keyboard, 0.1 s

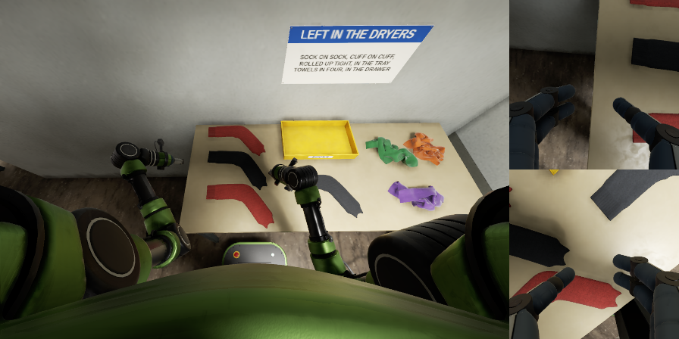R 121 759 323, 11 98 16, 81 0 -59, 45, tips 0 -32 145, 12 30 146, -12 30 146. L -380 758 421, 0 92 39, 100 1 0, 44, tips 0 31 145, 12 -30 147, -12 -30 147. Base. Head 0 63. Camera 1763, 0 89 45, 100 0 0

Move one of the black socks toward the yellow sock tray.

R> f9 L> f9
